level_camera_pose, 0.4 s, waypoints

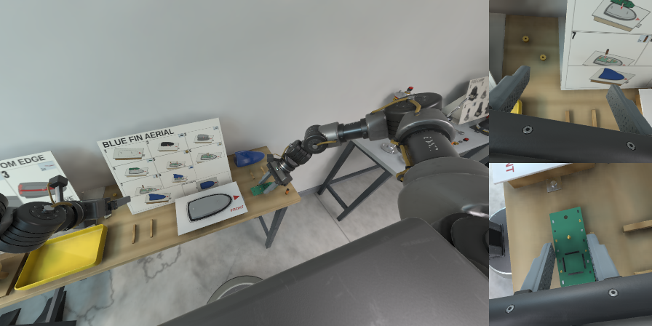R 85 597 392, -58 79 -21, -34 0 94, 41. L -440 482 259, -8 74 66, 99 0 12, 97. Base. Camera 628, 0 75 66, 100 0 0
R521649348442579479466500594041 L390620315492574566599500512097 B500500500

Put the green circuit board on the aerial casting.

R510639344442579478465500594037
